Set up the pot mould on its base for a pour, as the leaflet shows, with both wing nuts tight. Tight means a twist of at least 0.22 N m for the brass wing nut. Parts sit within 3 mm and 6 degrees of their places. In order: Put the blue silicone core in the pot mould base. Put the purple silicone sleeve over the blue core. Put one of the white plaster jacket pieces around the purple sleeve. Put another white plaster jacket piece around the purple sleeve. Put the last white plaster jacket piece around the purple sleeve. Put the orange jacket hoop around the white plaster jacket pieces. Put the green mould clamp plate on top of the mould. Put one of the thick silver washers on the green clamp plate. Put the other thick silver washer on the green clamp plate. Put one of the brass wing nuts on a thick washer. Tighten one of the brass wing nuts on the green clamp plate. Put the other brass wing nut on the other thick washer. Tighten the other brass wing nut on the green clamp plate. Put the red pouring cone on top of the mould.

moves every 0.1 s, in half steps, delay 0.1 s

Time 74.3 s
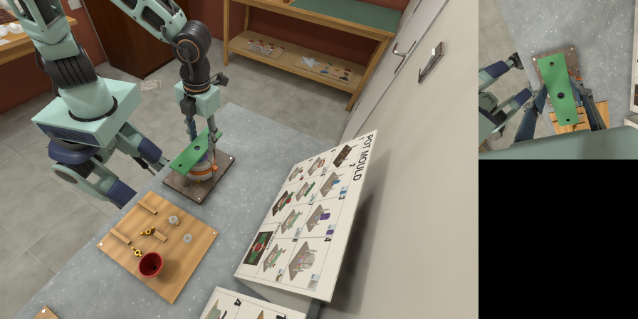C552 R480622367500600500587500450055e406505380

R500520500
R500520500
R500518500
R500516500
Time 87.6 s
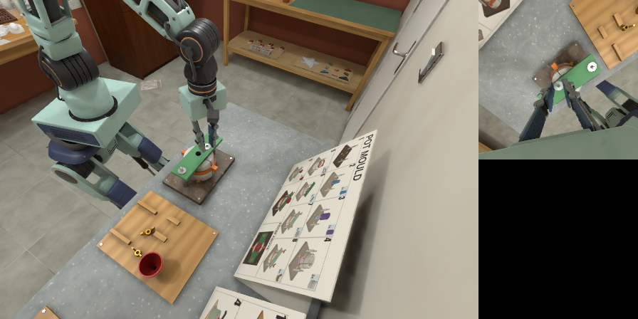C552 R485619364500600499418500442022e411505386

R514512571502504500500
R507514546
R503508522502502500500
R501502506
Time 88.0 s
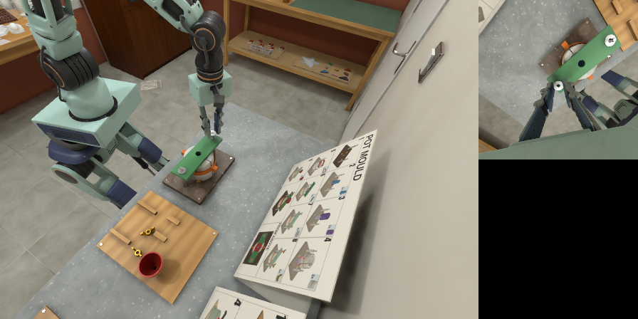C552 R487621378500600500417500444022e413505390

hold
hold
R498508500
R498516500500500498500e502502491
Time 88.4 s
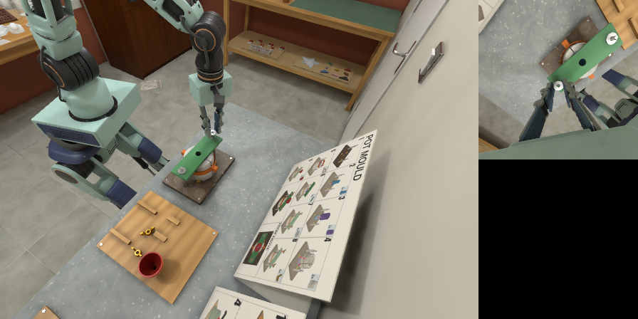C552 R487621378500600501417500445022e413505390

R498520499
R498518499
R500516502
R500514500
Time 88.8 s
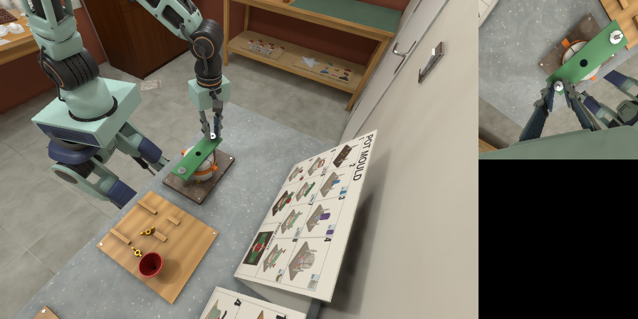C552 R487625378501600500417501445022e414506388

R500508500
hold
hold
R500500500500500500512
hold
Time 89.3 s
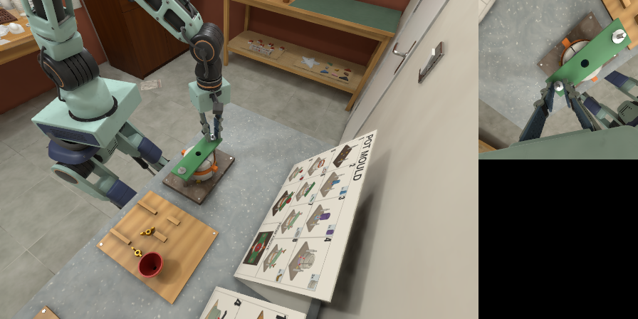C552 R487627378501600500417501445022e415506388

hold
hold
hold
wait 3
R500484500
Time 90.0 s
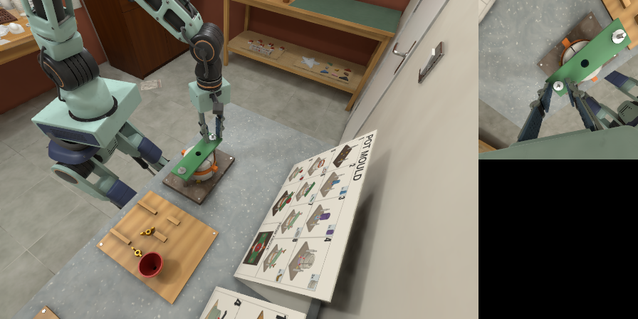C552 R487627378501600500417501445034e415506388

R498466492
R484462469500496500500
R471470441500492500500
R458478416500490502500
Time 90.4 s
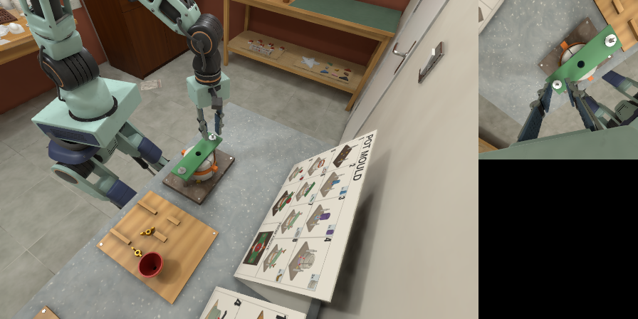C552 R486621375501600500417501444034e411505389

R451486403500488502500
R447494398500486500500
R447500394498486500497
R447504396499488502500
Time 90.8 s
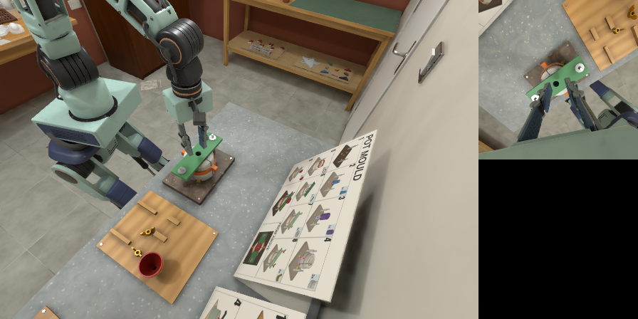C552 R477618358501600501422501438034e405503387

R447508396499488502500
R447510396498486500500
R449514397498486500500
R449520397500488500500
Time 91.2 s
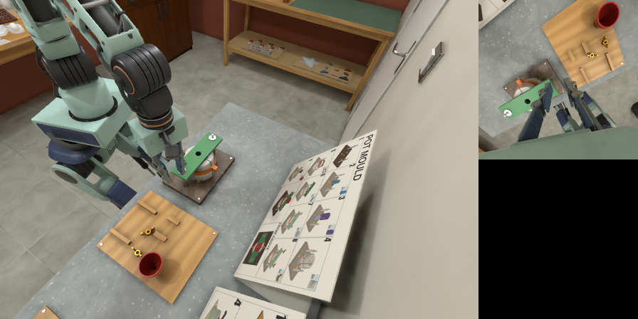C552 R463619332500600500430501429031e404505380

R448526398500488500500e498520441
R448532400498488500500
R451538403498488500500
R458552414498488500500
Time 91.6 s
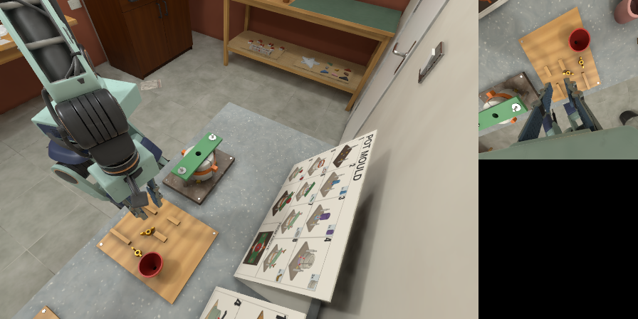C552 R452624310500600501437501423031e404509368

R464560429498490500500
R478556454498494500500
R490546478
R497526495
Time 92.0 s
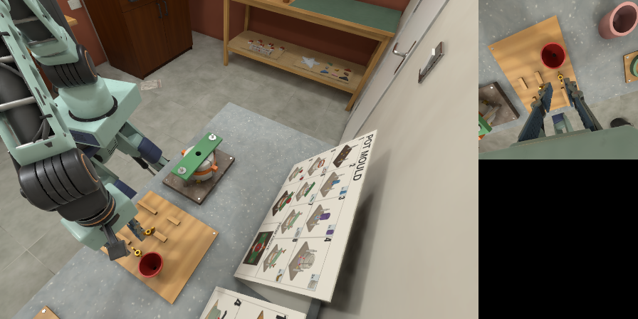C552 R444635295500600501442501419031e405516355

hold
R500498502498500500500
hold
R500504500
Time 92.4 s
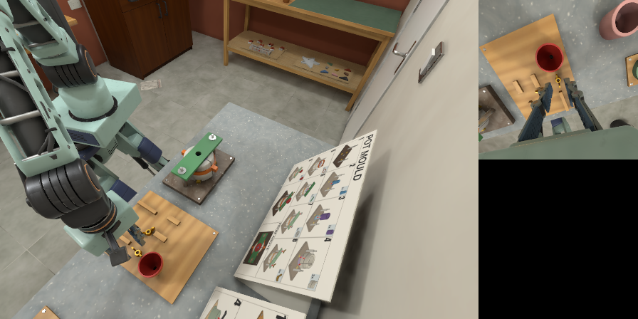C552 R444640293500600500442500418031e406517353

R500518500
R502534500
R502542500
R500540500500498500479
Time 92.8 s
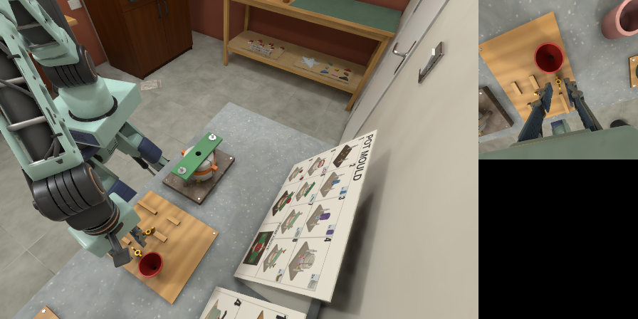C552 R444643293500600500442500418031e407519352

R500526500
R500510500
hold
hold
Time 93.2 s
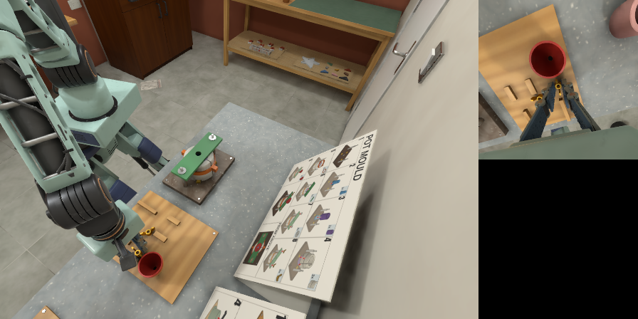C552 R444649293500600500443500418016e408521349

hold
hold
R502480501500500500490
R503456505500496500500
R509430520500486500500
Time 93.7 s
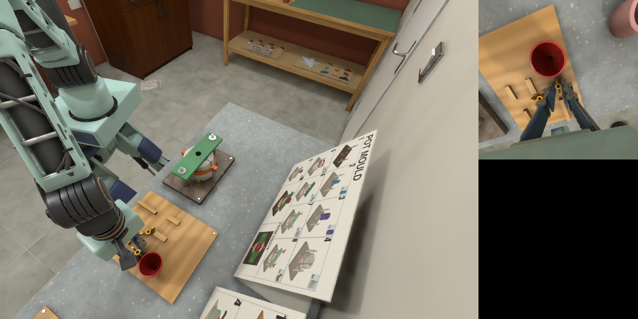C552 R444648293500600500443500418015e408521350

R518416537500474500500
R530416561500458500500
R538426579500444502500
R545440590500436502500
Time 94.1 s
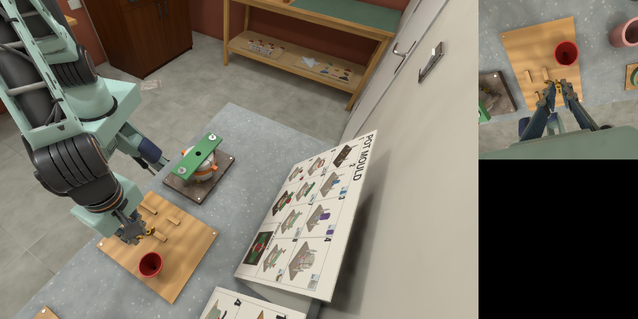C552 R448631301500600499460499408015e404512361

R549454595502432501500
R550464599502428501500
R552470602502426500500
R552476602502426500500
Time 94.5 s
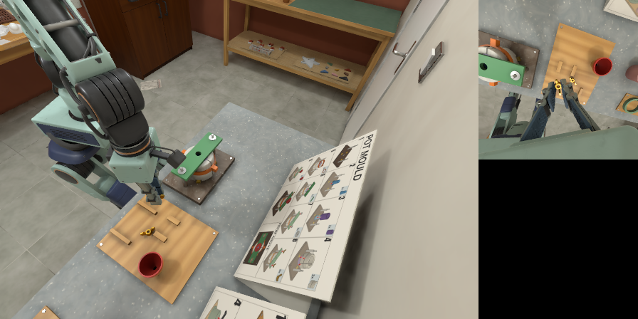C552 R458620322500600499511499401015e402506374

R552482602502426500500
R553488604502424501500e499494521
R553492606500424502500e503498514
R553498604502426500500e511500510
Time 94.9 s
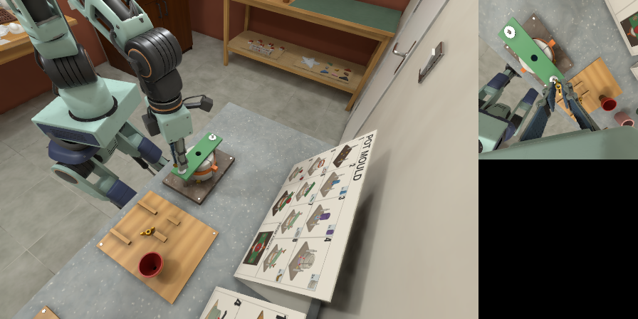C552 R469616342500600499557499418015e401504382

R553502604502424500500
R550508599502428500500
R548514593500434500500
R536518569500450500500
